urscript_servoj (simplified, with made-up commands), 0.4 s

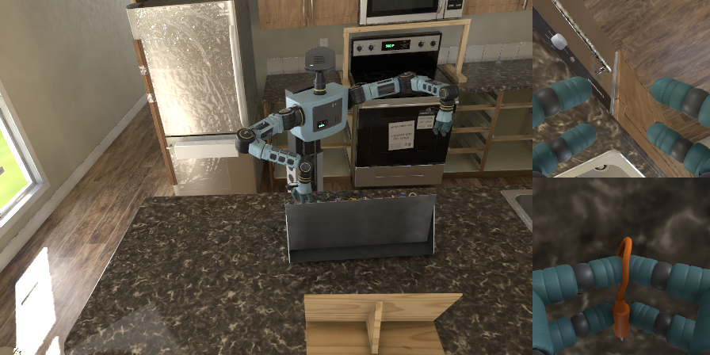R joints 97 82 -116 125 -107 82 52, 362 -360 30, -2 -17 -99, -99 12 0, 0, tips 19 -3 107, 19 6 109, -19 10 108, -19 -11 108. L joints 114 59 -107 76 102 -96 -53, 524 395 219, 0 -1 -100, -34 94 0, 35, tips 19 26 110, 19 -26 110, -19 -25 110, -19 26 111. Torso joints 768. Base. Camera 1583 -1185 1146, -74 40 -54, 52 85 -8
right: servoj([1.6898, 1.4357, -2.0170, 2.1791, -1.8641, 1.4246, 0.9080])
right: rq_move(255)
right: set_thumb([0.019, -0.003, 0.107])
right: set_index([0.019, 0.006, 0.109])
right: set_middle([-0.019, 0.010, 0.108])
right: set_ring([-0.019, -0.011, 0.108])
left: servoj([1.9950, 1.0213, -1.8725, 1.3338, 1.7726, -1.6840, -0.9290])
left: rq_move(175)
left: set_thumb([0.019, 0.026, 0.110])
left: set_index([0.019, -0.026, 0.110])
left: set_middle([-0.019, -0.025, 0.110])
left: set_ring([-0.019, 0.026, 0.111])
set_torso([0.768])
set_base([0.000, 0.000, 0.0000])

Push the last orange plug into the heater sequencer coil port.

right: servoj([1.8047, 1.5884, -1.8527, 2.1216, -1.6338, 1.6049, 1.1663])
right: rq_move(254)
right: set_thumb([0.019, 0.009, 0.096])
right: set_index([0.019, -0.014, 0.088])
right: set_middle([-0.019, -0.009, 0.090])
right: set_ring([-0.019, 0.008, 0.090])
left: servoj([1.9944, 1.0201, -1.8726, 1.3321, 1.7724, -1.6837, -0.9296])
left: set_thumb([0.019, 0.026, 0.111])
left: set_index([0.019, -0.025, 0.110])
left: set_middle([-0.019, -0.026, 0.109])
left: set_ring([-0.019, 0.027, 0.111])
set_base([0.000, 0.000, 0.0001])
